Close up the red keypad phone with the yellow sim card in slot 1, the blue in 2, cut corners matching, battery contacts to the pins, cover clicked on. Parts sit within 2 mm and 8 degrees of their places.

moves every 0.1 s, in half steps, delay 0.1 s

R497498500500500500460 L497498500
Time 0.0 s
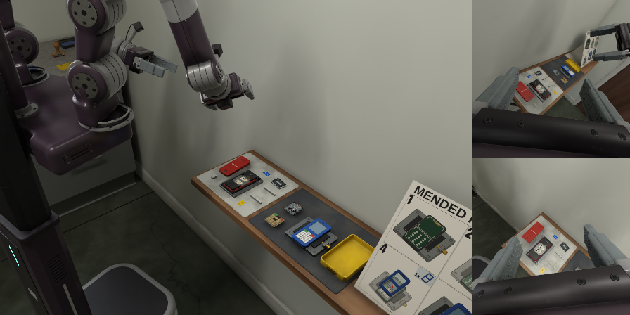C535 R499620490523563574595468497094e457520452 L450618537591529471478474406094e376537539

R487512507494498502460 L492498516500496500500
R470532517482496506460 L485498540500488500500
R455550527471494508480 L480500561500482500500
R446562531466490507500 L475500572500480500500
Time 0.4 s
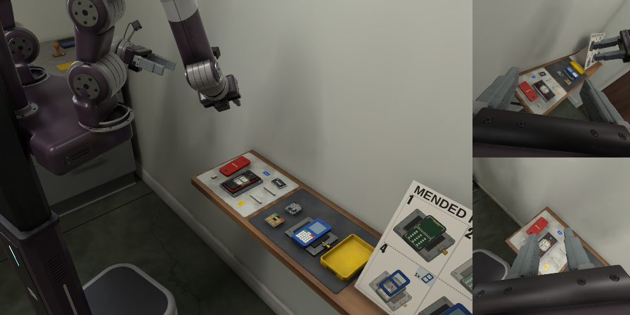C535 R495625492520570569596471502034e457520455 L448618542592530476484474405094e375537540

R442566532469488508500 L473500576500478500500
R441566530477486509500 L472498574500478500500
R442566529490480510500 L470498571500478500500
R441568527502476513500 L466498569500476500500
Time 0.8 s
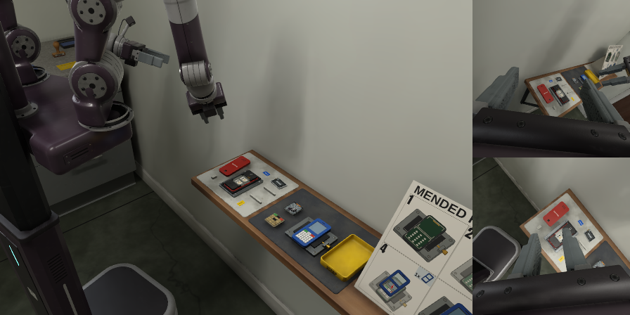C535 R483640499509583555596479517034e460523464 L442618559595529491498474403094e371537544

R443566526512476516500 L463500568500476500500
R443564526518476519500 L462500567502478499500
R441564527520476518500 L457498567502478499500
R441564527517476517500 L453498565500478500500
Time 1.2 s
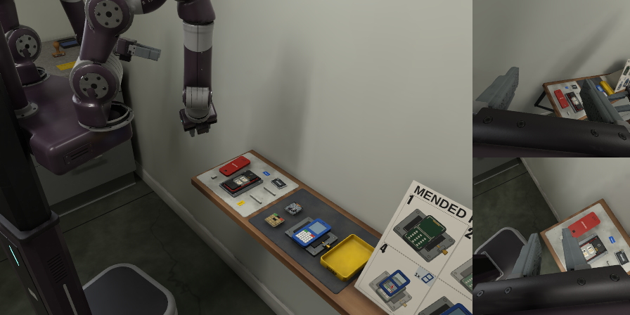C535 R470654505488577562594488533034e474538469 L435618574596529506514474404094e366538548

R443564526513476518500 L451500562500476500500
R444564528511478519500 L449500559500476500500
R445560527510480517500e523588535 L445498557501478502500e487500507
R454552521508484514500 L444498555501478502500
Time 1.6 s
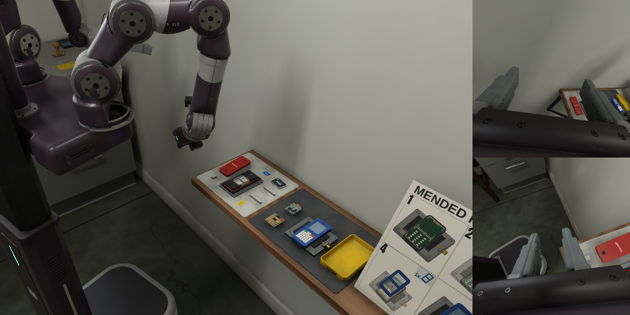C535 R458669512466568565587497549034e485558475 L424618587593529522530474408094e361538551

R469532515506490508500 L441498555500478500500
R486512505 L438498551500478500500
L438500547500476500500
R499498498500500500500 L435498544500476500500
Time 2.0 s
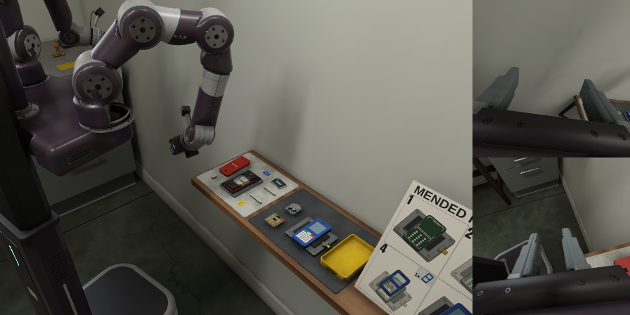C535 R453675514459564565584500554034e487569480 L412618599588529537544474414094e355537553

L439498541500478500500
L444500538500480500500
L460500526500486500500
hold
